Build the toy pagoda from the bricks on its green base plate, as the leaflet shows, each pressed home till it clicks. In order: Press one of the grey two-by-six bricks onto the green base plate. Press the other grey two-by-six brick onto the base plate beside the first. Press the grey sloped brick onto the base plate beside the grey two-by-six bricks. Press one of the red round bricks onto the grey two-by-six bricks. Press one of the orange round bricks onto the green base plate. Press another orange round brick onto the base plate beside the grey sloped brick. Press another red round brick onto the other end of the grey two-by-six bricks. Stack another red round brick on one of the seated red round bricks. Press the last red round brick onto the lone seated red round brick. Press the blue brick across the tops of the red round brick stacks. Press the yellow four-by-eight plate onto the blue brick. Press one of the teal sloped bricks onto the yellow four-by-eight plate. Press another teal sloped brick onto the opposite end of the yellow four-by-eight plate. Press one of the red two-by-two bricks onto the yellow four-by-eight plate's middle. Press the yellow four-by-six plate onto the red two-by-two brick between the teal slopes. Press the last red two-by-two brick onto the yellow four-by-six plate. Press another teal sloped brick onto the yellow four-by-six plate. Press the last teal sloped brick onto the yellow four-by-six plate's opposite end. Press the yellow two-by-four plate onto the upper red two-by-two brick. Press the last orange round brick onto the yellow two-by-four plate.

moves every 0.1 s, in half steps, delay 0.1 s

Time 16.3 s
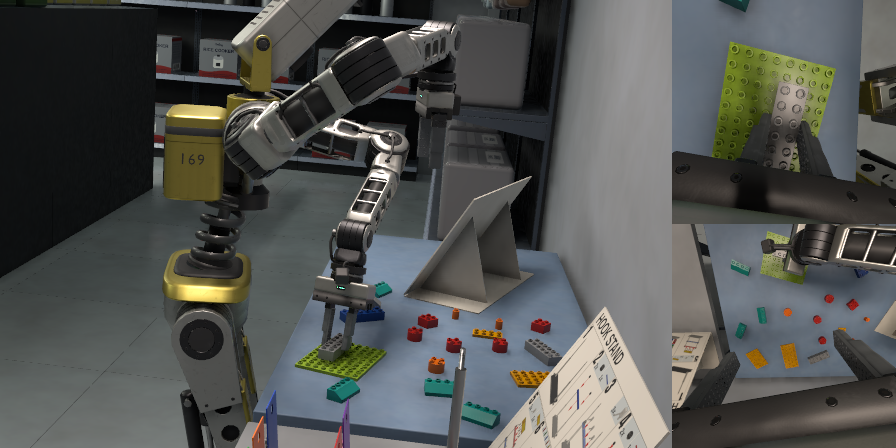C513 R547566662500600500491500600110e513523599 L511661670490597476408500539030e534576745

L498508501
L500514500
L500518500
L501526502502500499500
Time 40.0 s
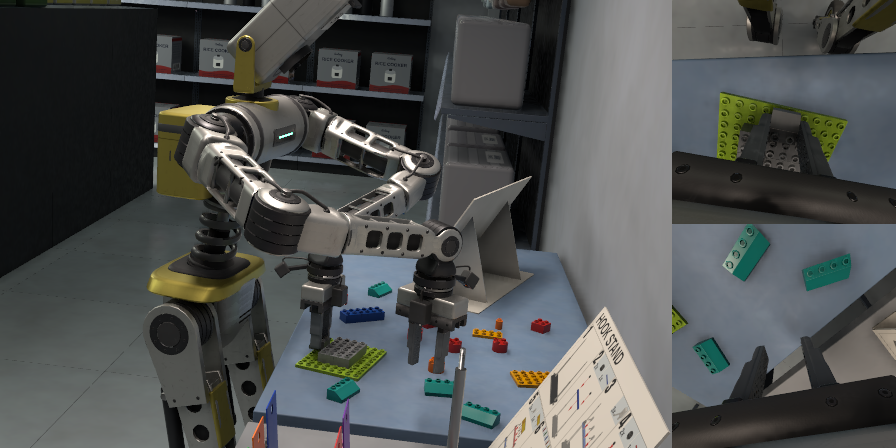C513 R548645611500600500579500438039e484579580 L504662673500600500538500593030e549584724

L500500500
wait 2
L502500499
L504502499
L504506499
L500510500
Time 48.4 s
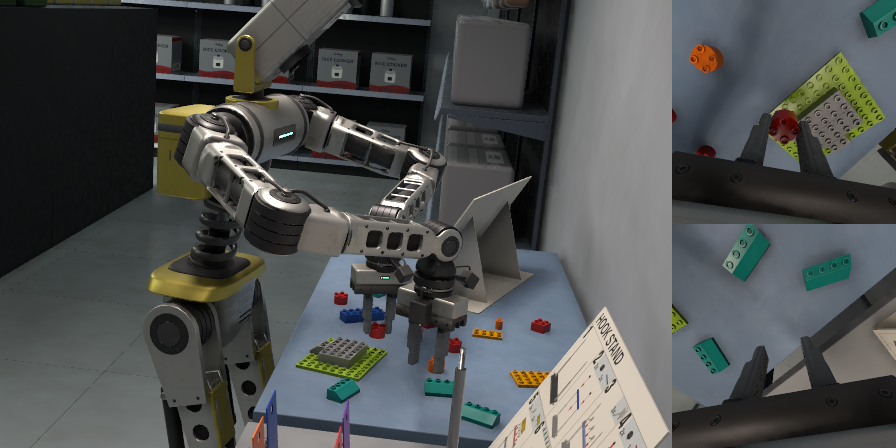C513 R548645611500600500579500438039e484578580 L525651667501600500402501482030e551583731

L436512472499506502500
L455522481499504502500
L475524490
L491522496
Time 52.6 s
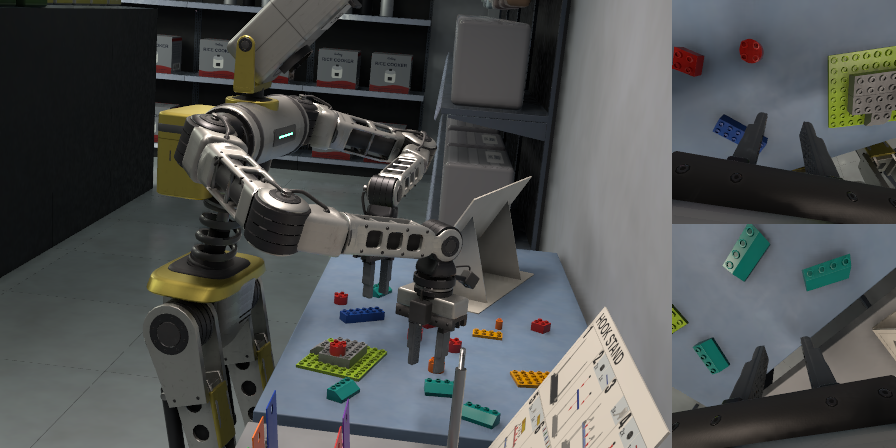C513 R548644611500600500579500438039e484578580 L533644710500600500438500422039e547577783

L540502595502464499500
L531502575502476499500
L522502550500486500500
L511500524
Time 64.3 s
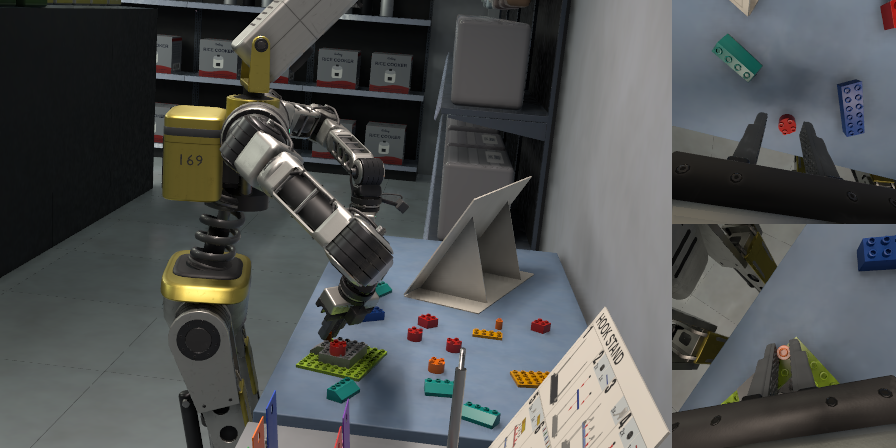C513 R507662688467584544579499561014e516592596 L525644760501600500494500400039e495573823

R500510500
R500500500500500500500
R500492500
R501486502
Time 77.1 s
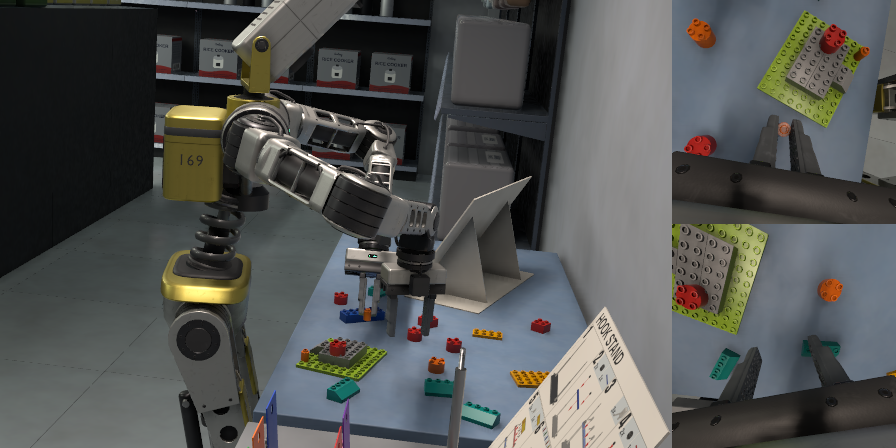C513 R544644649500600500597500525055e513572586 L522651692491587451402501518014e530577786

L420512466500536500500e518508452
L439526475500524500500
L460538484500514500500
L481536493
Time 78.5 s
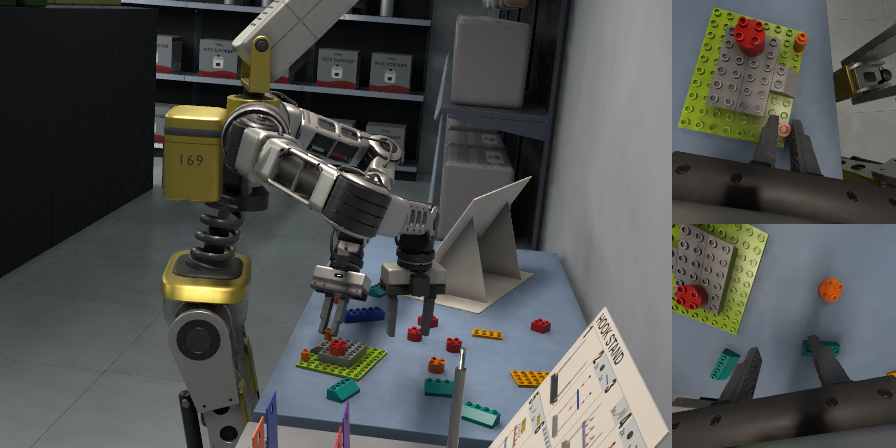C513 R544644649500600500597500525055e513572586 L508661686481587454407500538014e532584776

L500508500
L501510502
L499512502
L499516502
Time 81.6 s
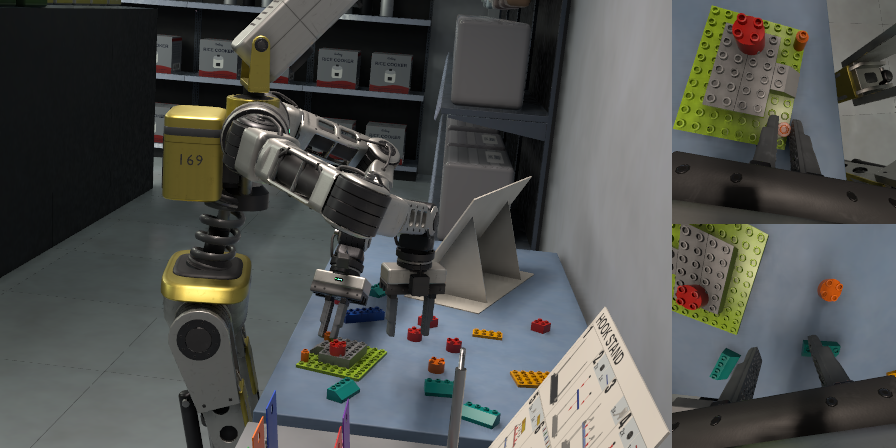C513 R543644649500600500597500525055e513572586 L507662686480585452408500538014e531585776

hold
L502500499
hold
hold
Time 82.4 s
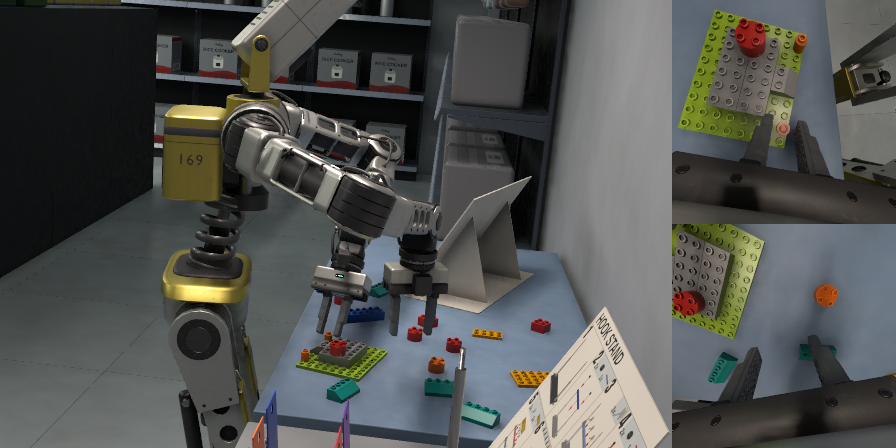C513 R547645655500600500597500525055e518573591 L508658687481586452407500537044e531582778

R566520598 L525460576517474495500
R571520607 L531470591523464494500
R572520607 L530480595528460495500e480462557
R568518600 L530486595530458496500e482462546
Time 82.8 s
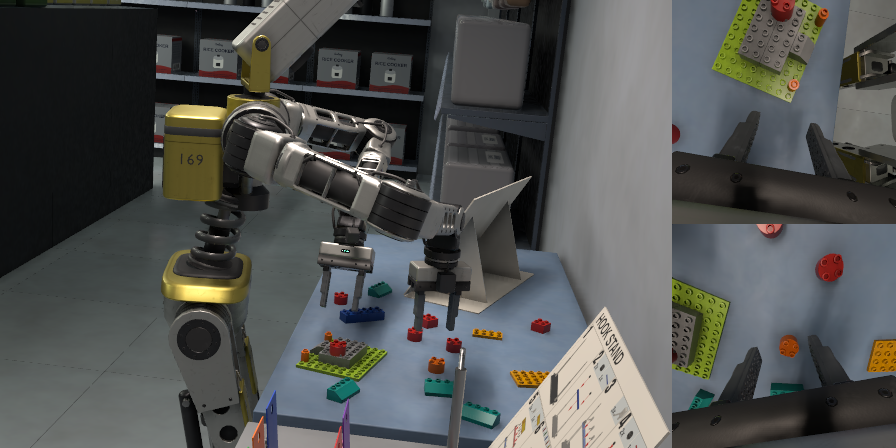C513 R560649674499600500597501525055e531577607 L513651703493592462401500517055e529576789

R559516590 L528486596533456499500e481466538
R545512567 L526486597532456502500e479466537
R530508542 L526486597530456504500
R515504519 L524486595528460505500
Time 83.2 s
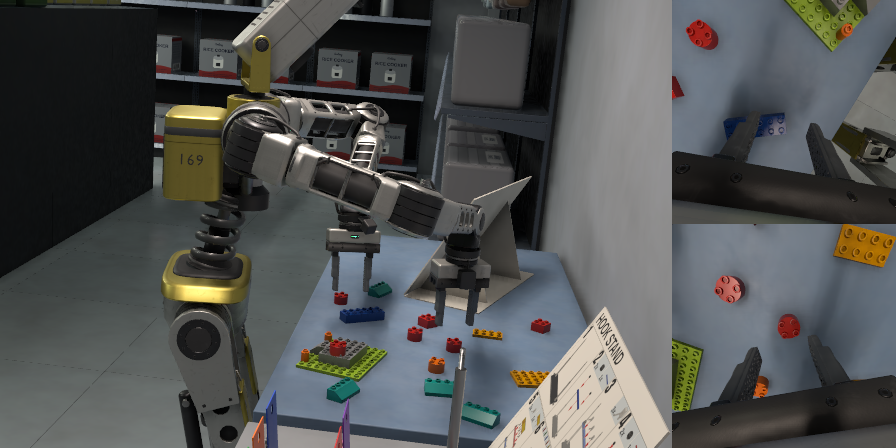C513 R572653692499600500597501525055e539581630 L520647727503599486402500479055e522566801

L523486591524466506500
L517488572516478506500
L511492549509488504500
R500500500 L506496523504494501500
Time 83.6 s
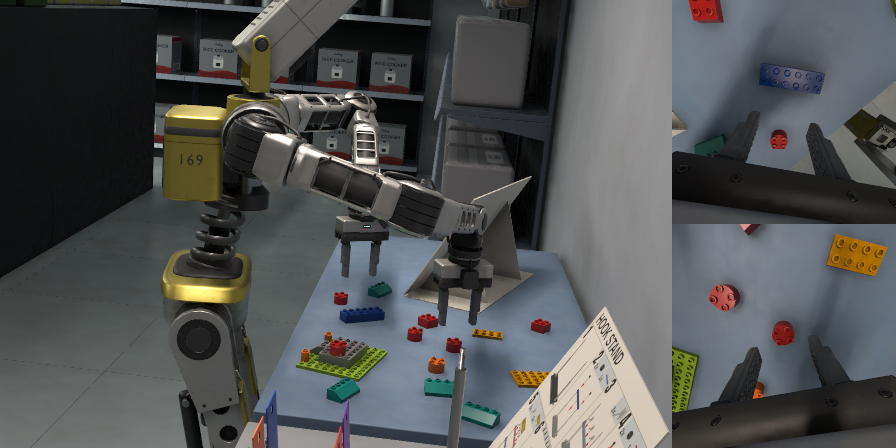C513 R573653693500600500597500525055e539581631 L524645742500600499408500462055e516562809

hold
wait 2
L500500500
R500504500
R500520500
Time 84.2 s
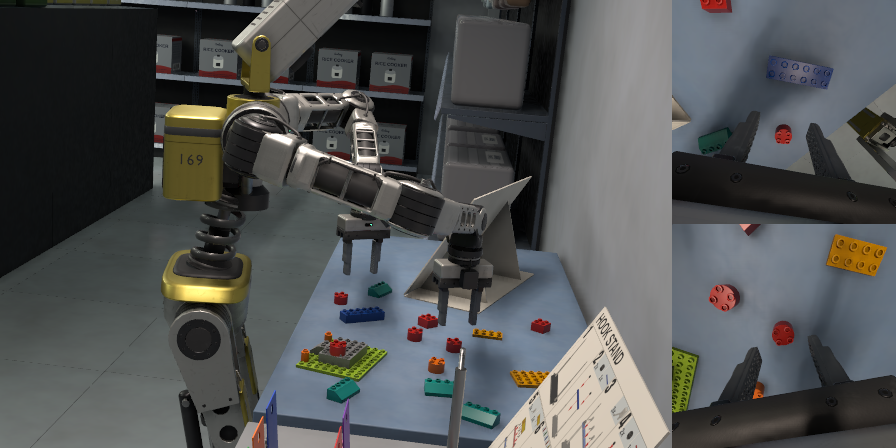C513 R573653693500600500597500525055e539581631 L524644743501600500408500461055e515562810

R498540501500498500500
R498548501
R498544499500498500500
R500534500
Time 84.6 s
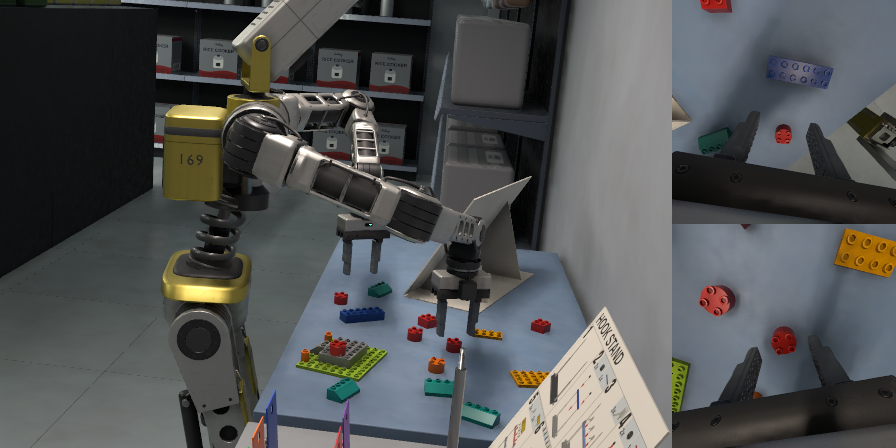C513 R572661693500600500597500526055e538585633 L524644743501600500408500461055e515562810

R500524500
R500512500
hold
hold
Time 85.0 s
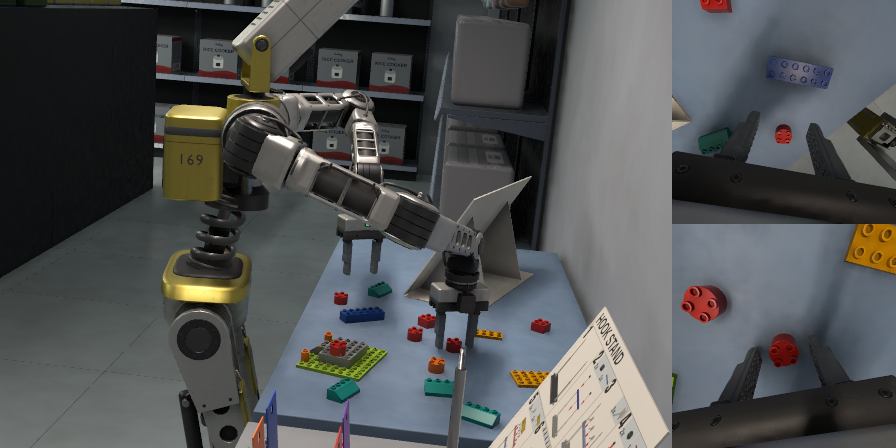C513 R572665693500600500596500526055e538587634 L524644743501600500408500461055e515562810

R500500500500500500460
R500500500500500500460
R500500500500500500460
R500500500500500500469
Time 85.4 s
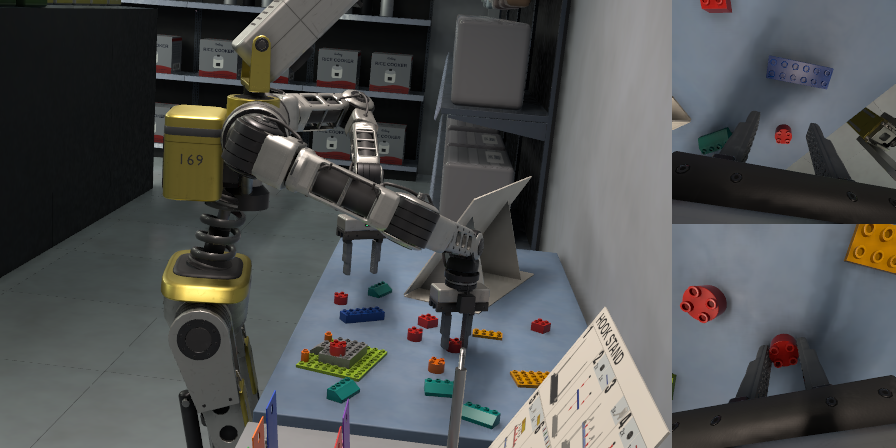C513 R572665693500600500596500527030e538587634 L524644743501600500408500461055e515562810

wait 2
R493476498500502500500
R480452495500504500500
R446450484500516500500
R409462471500530500500
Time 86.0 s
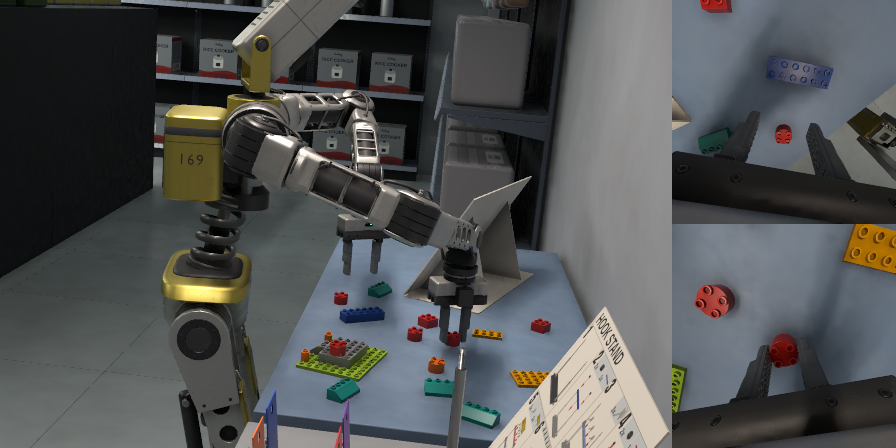C513 R569659692500600500597500524030e538584627 L524644743501600500408500461055e515562810

R393474465500538500500e482488432
R389482464501544502500e477496440
R387488464499548502500e475504447
R389490466499546502500e475508453
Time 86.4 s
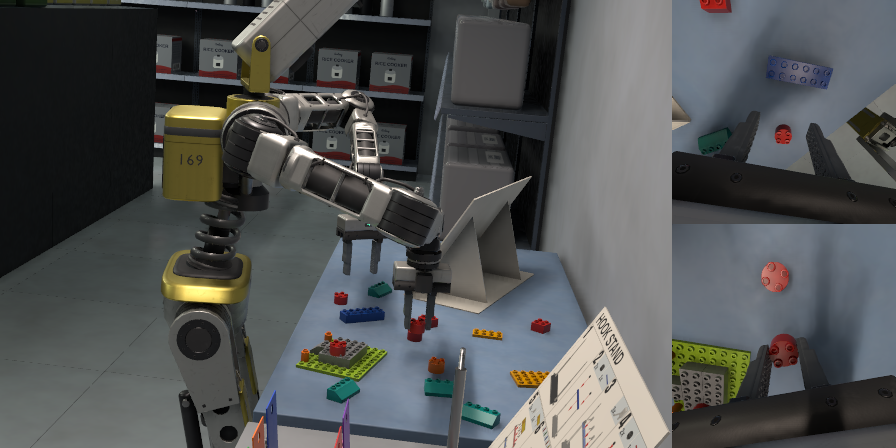C513 R546653684501600500600499494030e533582613 L524644743500600500408500461055e515562810

R396490468501540502500
R407494471501534502500
R425506477498524501500
R441518483498516501500
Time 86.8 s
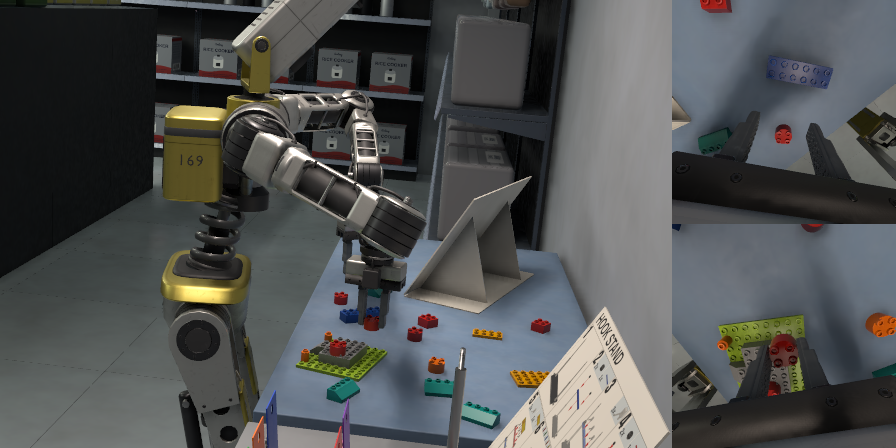C513 R524652678500600500594500466030e528586606 L524644743501600500408500461055e515562810

R466524490
R489524497
R498516499
hold
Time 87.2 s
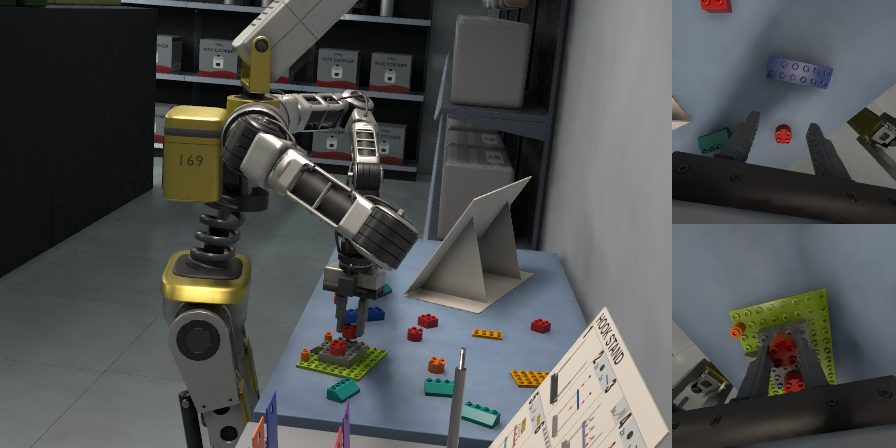C513 R518656676500600500592500462030e526589605 L524644743501600500408500461055e515562810

hold
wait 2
R502502501
R505506503
R502508501
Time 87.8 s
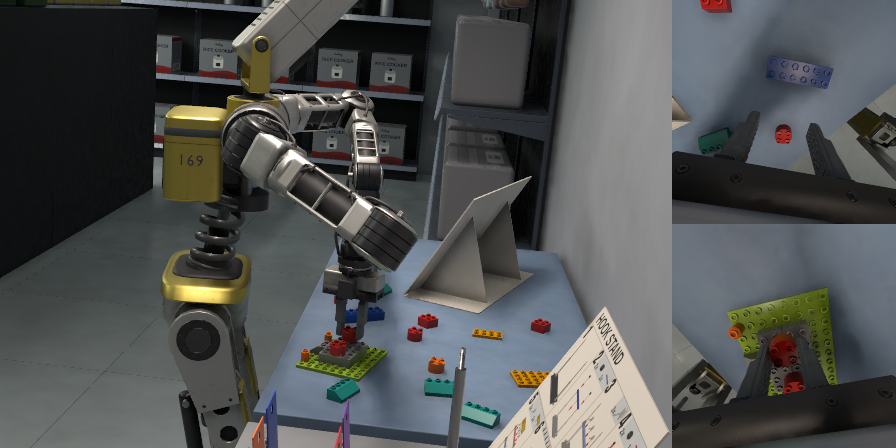C513 R518657676500600500592500462030e526589606 L524644743501600500408500461055e515562810

R500508500
R500512500
R499516498
R499520498
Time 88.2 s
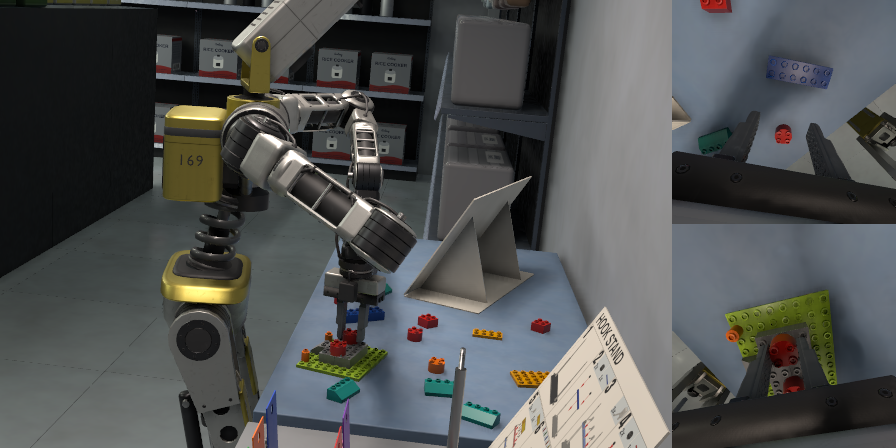C513 R519659676500600500592500462030e525590606 L524644743501600500408500461055e515562810

R499520498499502502500
hold
hold
R499510498500500500500
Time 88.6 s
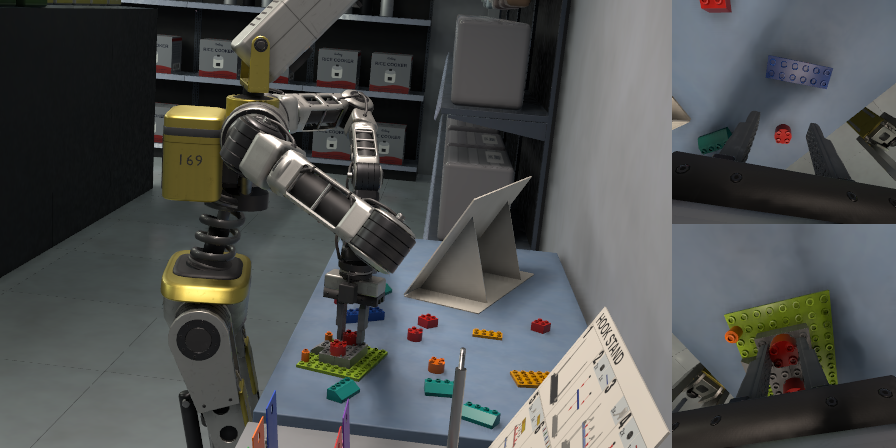C513 R519659676500600500592500462030e525590606 L524644743501600500408501461055e515562810

R500502500500500500512
R500500500
hold
hold
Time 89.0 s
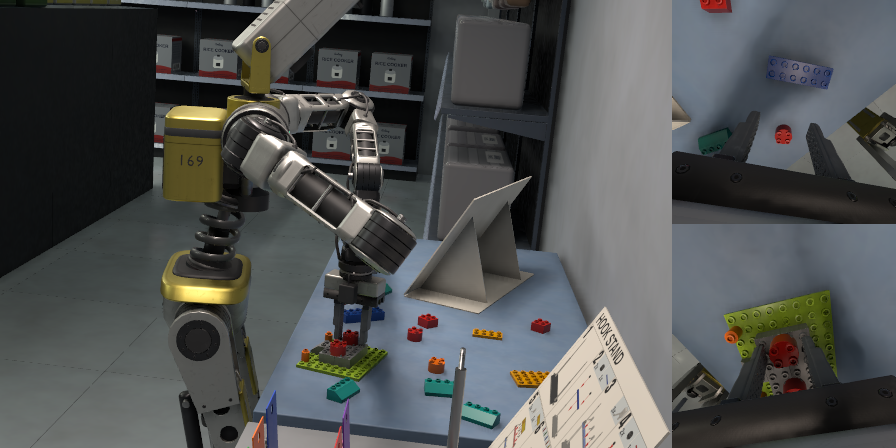C513 R519659676500600500592500462042e525590606 L524644743501600500408500461055e515562810

hold
hold
R502472501
R509442502500498500514
R527418501500488500500e518446497
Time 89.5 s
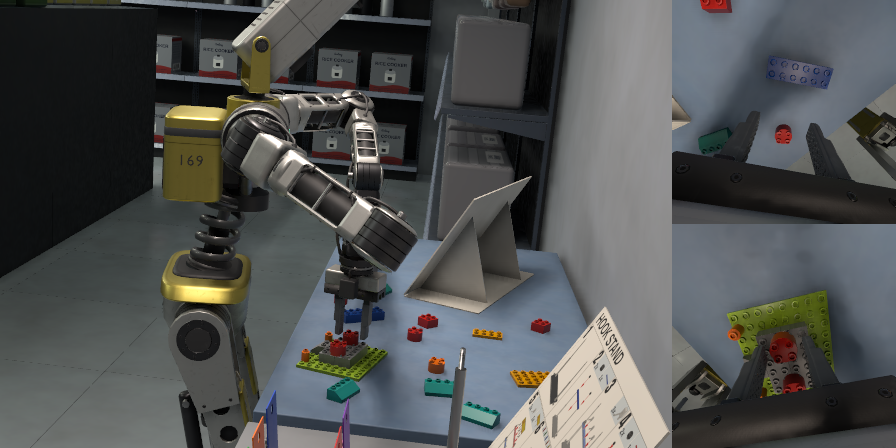C513 R520653676500600500593500462042e526587605 L524644743501600500408500461055e515562810

R548406501500476500500 L503502497
R563404502500466500500 L517506479
R569408502500460500500 L534510456e543504453
R571412502500456500500 L554514432501498502500e559508426
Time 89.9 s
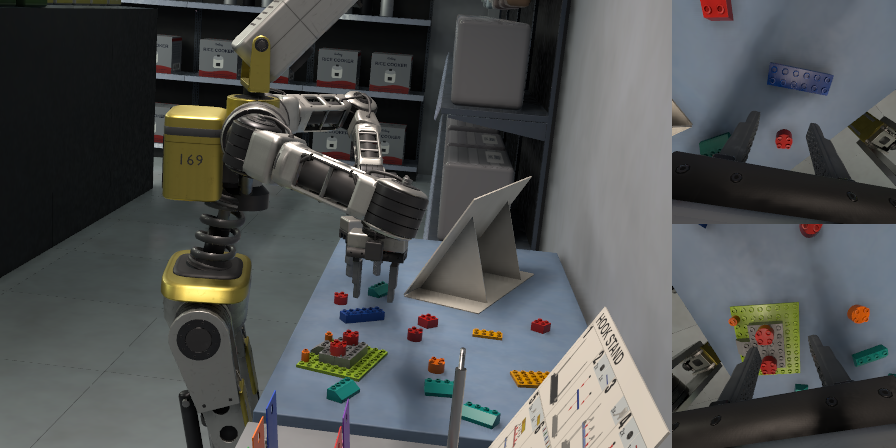C513 R532632677501600500599499485056e530573604 L528646738500600500408500461055e520562805

R573416503500454500500 L570518413e563514410
R573418503498454501500 L573520403500498500500
R571416503498452501500 L573520403499496498500
R573416503500454500500 L567520411
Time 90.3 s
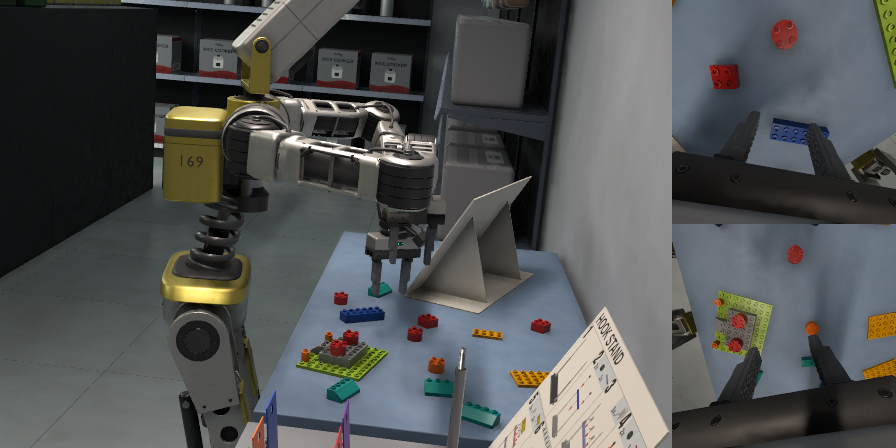C513 R548613677500600500598500520056e533563607 L544650718500600500409500459055e532567784

R573416503500456500500 L558518424
R573416503500460500500 L545512444
R569420502500468500500 L530508465
R552438502499478498500 L514504484
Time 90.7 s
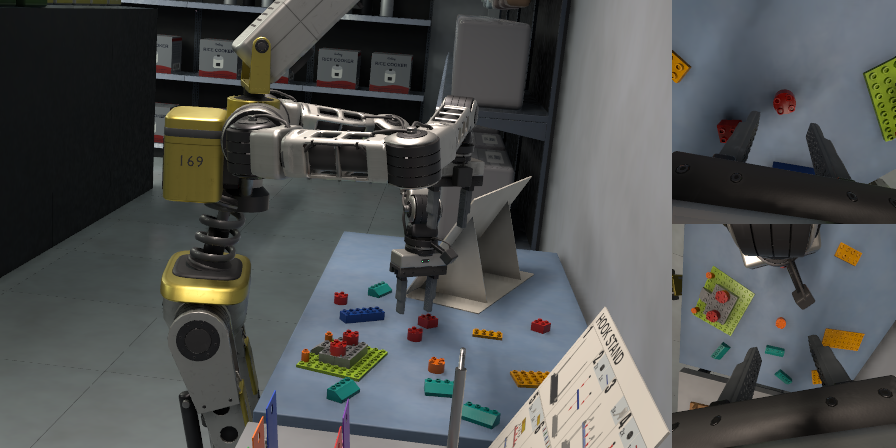C513 R564595678499600500588501547056e535555613 L553653705500600500409500458055e536571770

R534460501499486498500e502464516
R516480500 L500500500
R506494500 L500500500500498500500
R502502499500500500500
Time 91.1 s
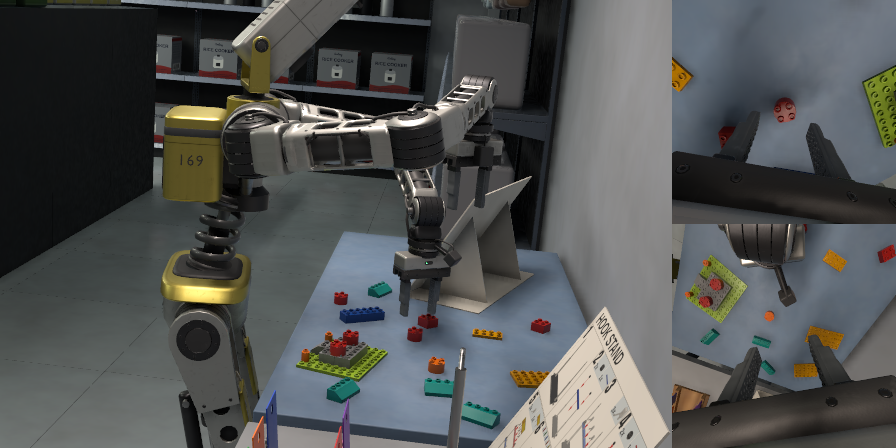C513 R569589678500600500585500553056e536550616 L554653705500600500409500458055e536571769

hold
L500502500
L498520501500504500500
L498540501
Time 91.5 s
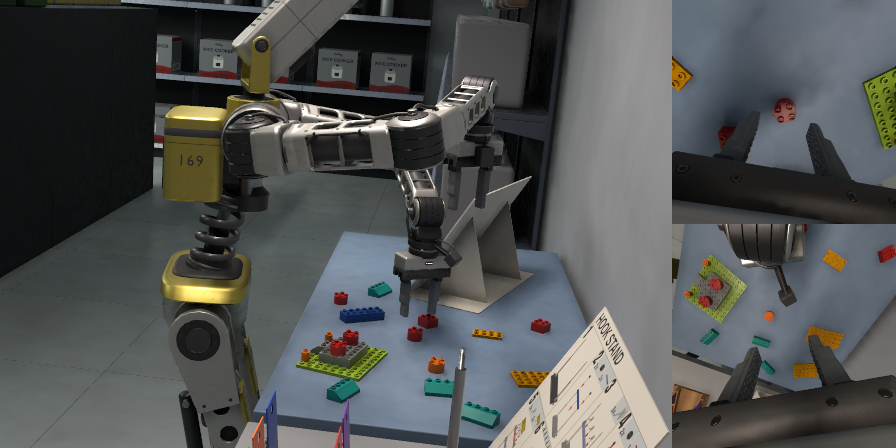C513 R569589678500600500585500553056e536550615 L554653705500600500409500458055e536571769

L499546502500504500500
L498544501500504500500
L500534500
L500522500
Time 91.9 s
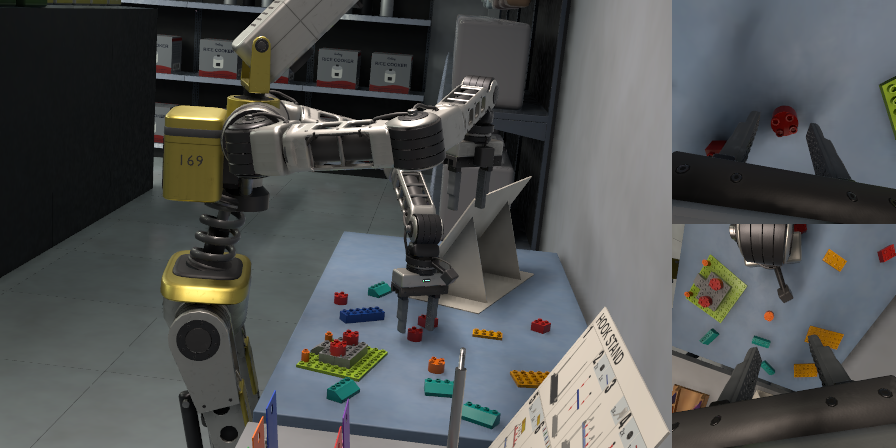C513 R569589678500600500585500553056e536550615 L553664705500600500408500461055e535577767

L500512500
hold
hold
L500498500500500500460
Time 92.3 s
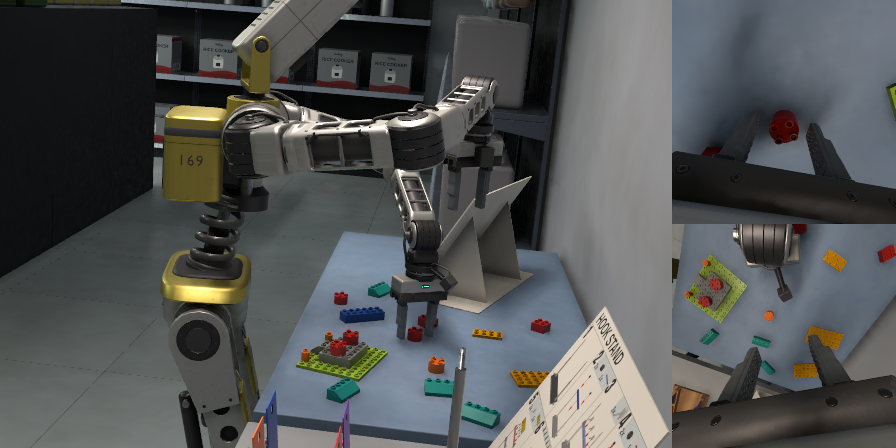C513 R569589678500600500585500553056e536550615 L553665705500600500408500461055e535578767

L500498500500500500460
L501500502500500500460
L501500502500500500490
L500500500500500500490
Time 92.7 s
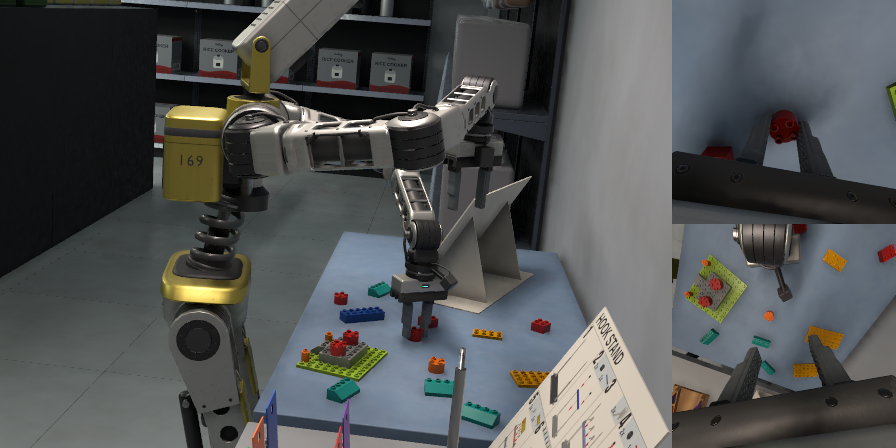C513 R569589678500600500585500553056e536550615 L554665705500600500408500461030e535578767

L499500498500500500490
hold
L500500500
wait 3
L497474497
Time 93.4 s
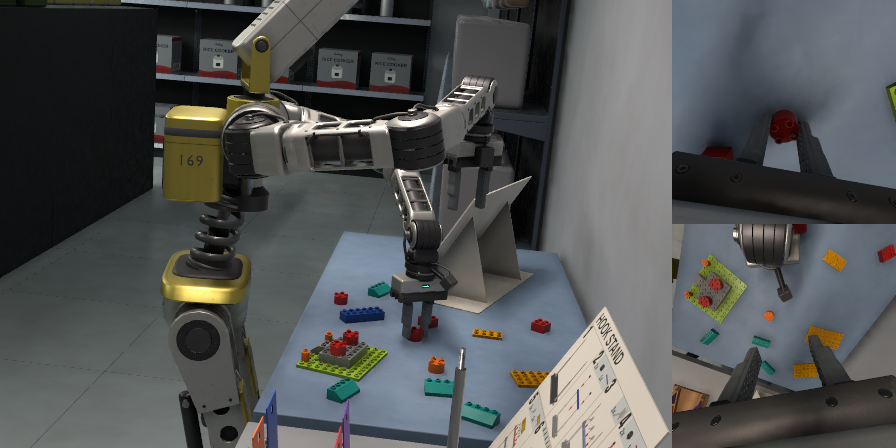C513 R569589678500600500585500553056e536550615 L553665705500600500408500461030e535578767

L487446491500498500500
L460438467500492500500
L430444442500486500500
L414456426500480500500e508478446
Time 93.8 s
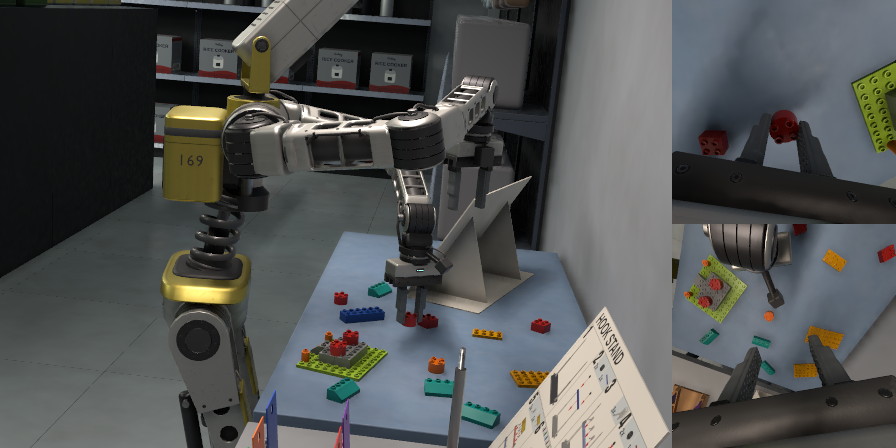C513 R569589678500600500585500553056e536550615 L545653698500600500410500456030e536572765

L408468421500478500500
L412478427500480500500
L420486435500482500500
L434498447501486502500
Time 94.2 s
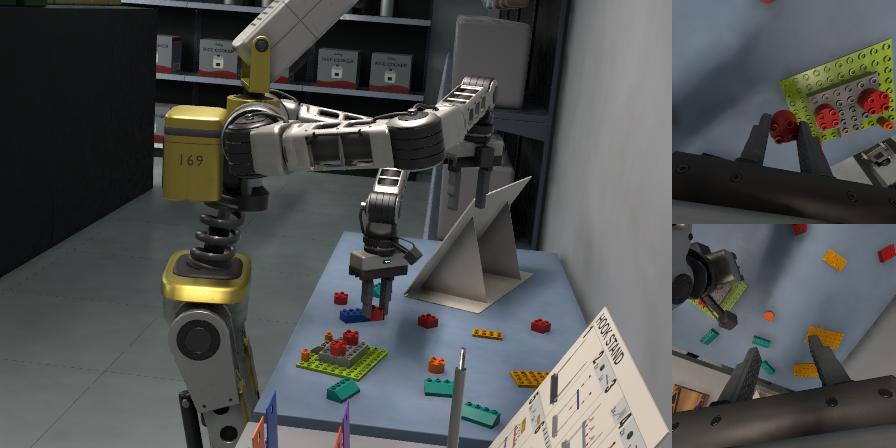C513 R569589678500600500585500553056e536550615 L526648682501600500418501443030e537571750

L450510460499492502500
L473520476498496501500
L492524492
L499516498
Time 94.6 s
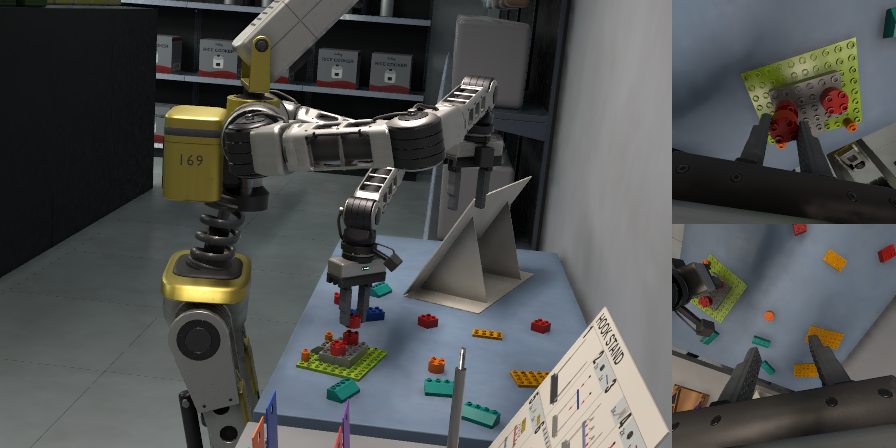C513 R569589678500600500585500553056e536550615 L519651676500600500420500439030e535574743

L500506500
hold
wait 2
L500502500
L499504498
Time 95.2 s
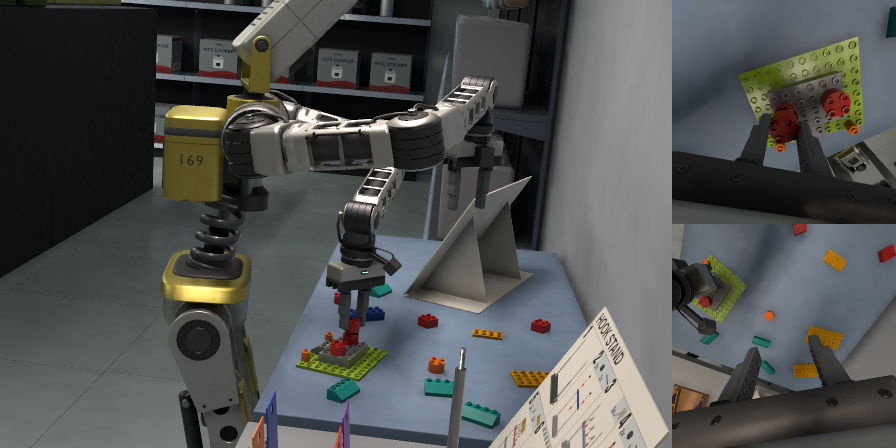C513 R569589678500600500585500553056e536550615 L519652676500600500420500439030e535575743

L499506498
L500508500
L500512500502500499500
L498516501
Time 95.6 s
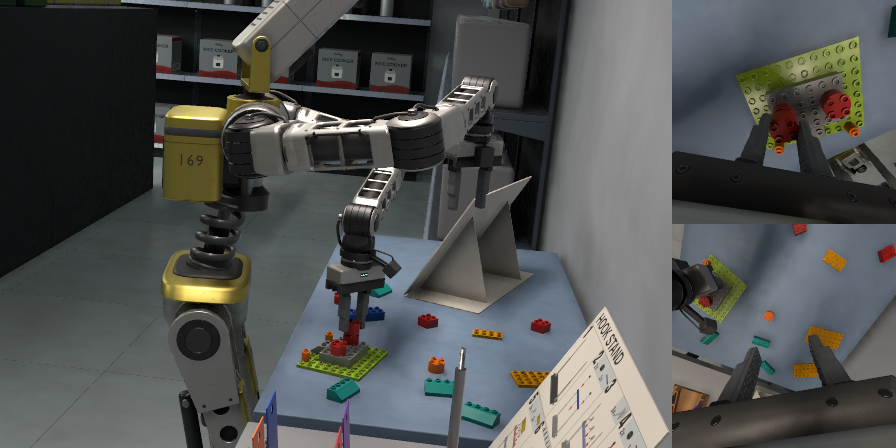C513 R569589678500600500585500553056e536550615 L519653676500600500420500440030e535576742

L499520502
L499520502
hold
hold
hold
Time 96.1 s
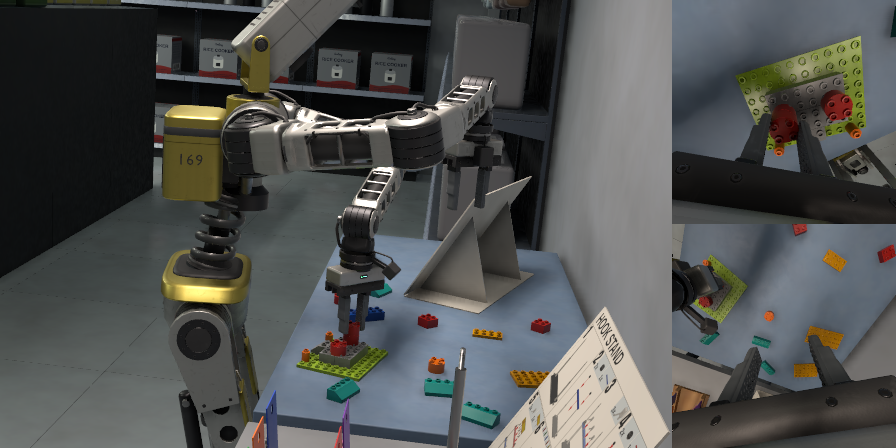C513 R568589678500600500585500553056e536550615 L519654676500600500420500440030e535576742

L501510502
L502504499500500500512
L502502499
hold
hold
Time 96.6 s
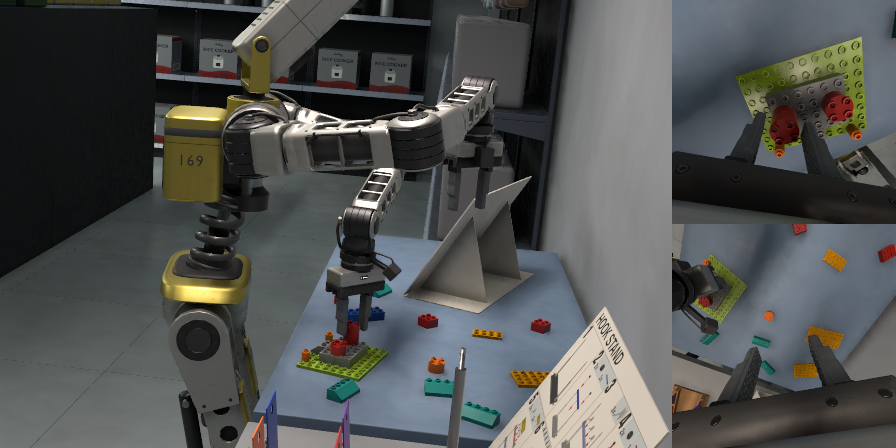C513 R569589678500600500585500553056e536550615 L519654676500600500420500440042e535576742

L500498500
hold
hold
hold
L501474502
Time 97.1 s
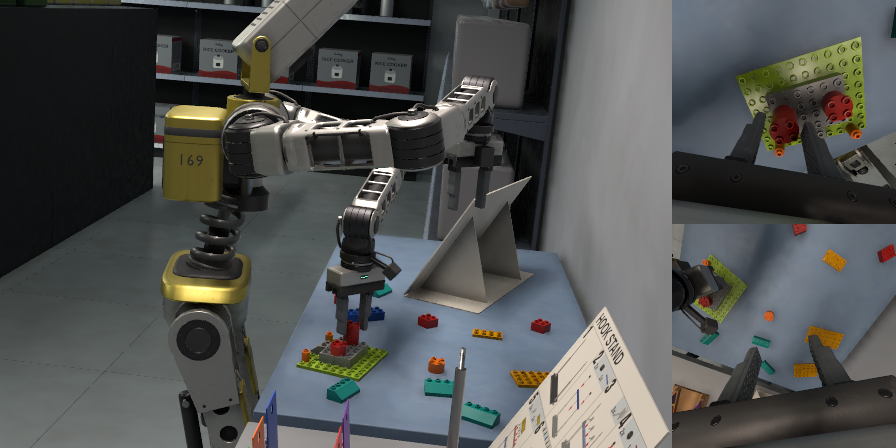C513 R569589678500600500585500553056e536550615 L519654676500600500420500440042e535576742

L504446507500502500513
L512428528500514500500
L521422554500530500500
L528428573500540500500
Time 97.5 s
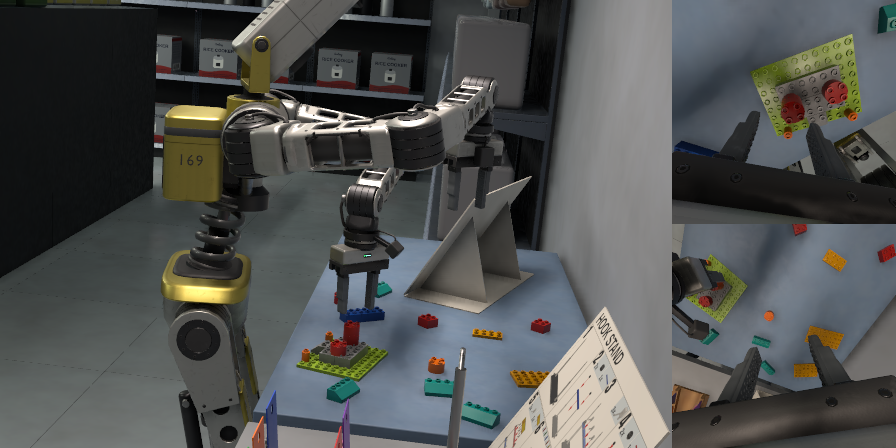C513 R569589678500600500585500553056e536550615 L521642680501600500416501446055e536570746

L532442580500546500500
L533454584501550502500
L533460584502554501500
L533464582502556499500
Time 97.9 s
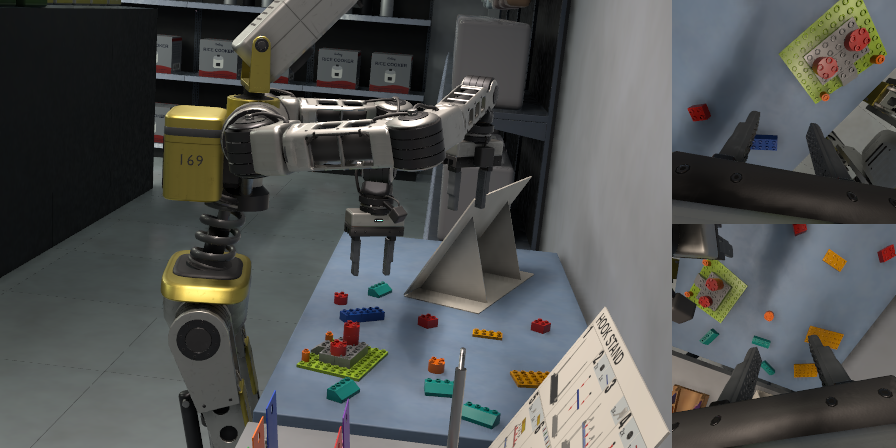C513 R569589678500600500585500553056e536550615 L529628700501600500401500484055e536558771

L532466580500556500500
L532466580501556502500
L532466580502558501500
L532466578502558499500
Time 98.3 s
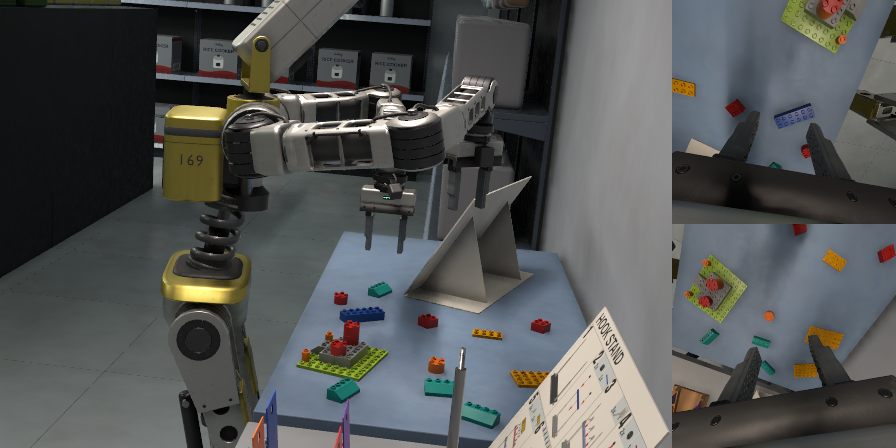C513 R569589678500600500585500553056e536550615 L536621718500600500404500526055e529554789

R497502503 L532466578500558500500
R485518521502500501500 L533464582500558500500e453484564
R472536543505500503500 L533464584500556500500
R458556565507500504500 L534464586502554501500
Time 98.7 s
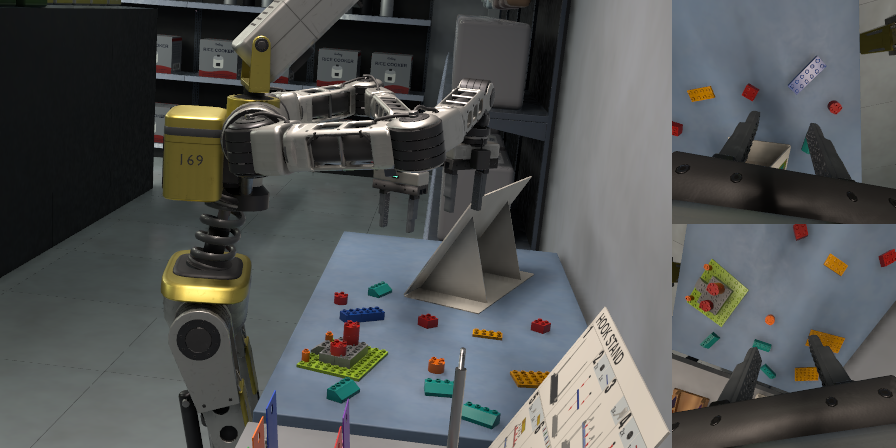C513 R566592681499600501585500553056e536551616 L542614734501600499420501560055e522552801

R444570584510500508500 L536464586502552501500
R438574591515500510500 L536462586500546500500
R438574591517500510500 L533464584500540500500
R437574590517500510500 L526472565502530499500
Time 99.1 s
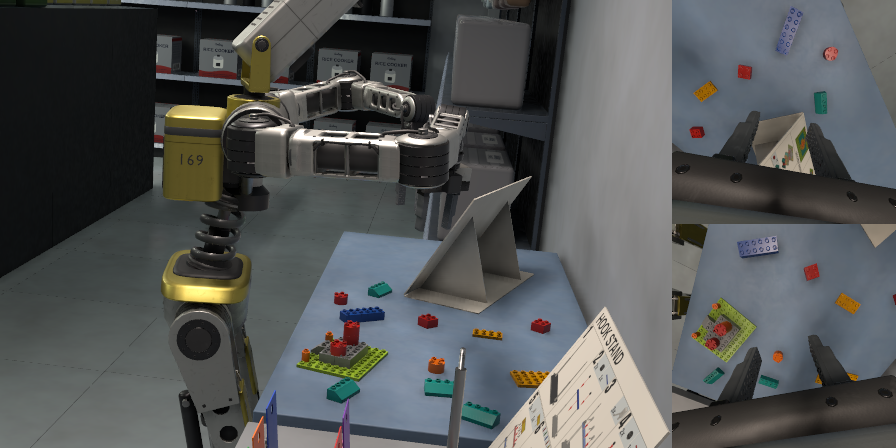C513 R553609702493599512585500553056e540561625 L551605755500600499450500586055e509551814

R437574590520500511500 L518482543502518499500
R438574591520500511500 L510490520
R440572591520500511500
R440572591520500511500 L500500500
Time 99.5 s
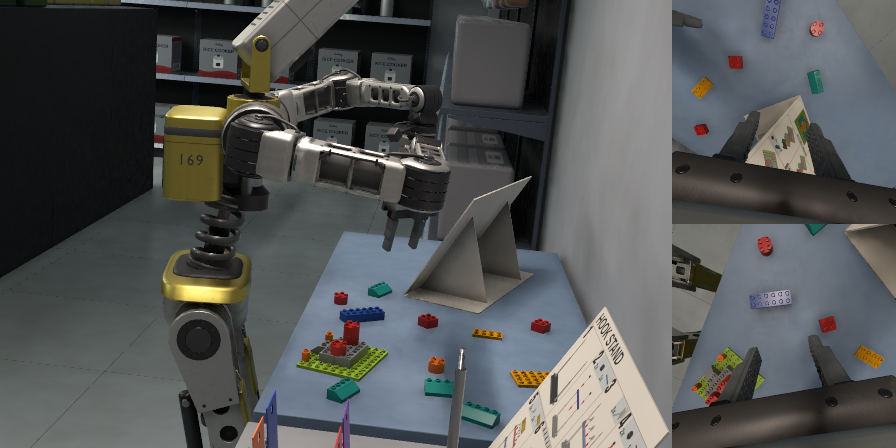C513 R539625722484596525585500553056e542574636 L553602761500600500457500590055e506551816

R440574591520500511500
R440574591517500510500
R441572588515500508500
R445568581512500507500
